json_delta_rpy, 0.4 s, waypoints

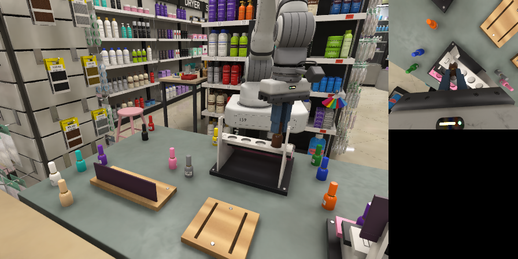R 526 70 163, -1 0 -100, 56 -83 0, 14. Base. Camera 1072 13 366, -88 -27 -38, -29 96 -1

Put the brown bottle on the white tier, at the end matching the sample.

{"arm": {"position": {"x": -0.1, "y": 0.0, "z": -6.9}, "grip": 0.00}, "base": {"forward": -0.1, "left": 0.0, "turn_left": 0.0}}
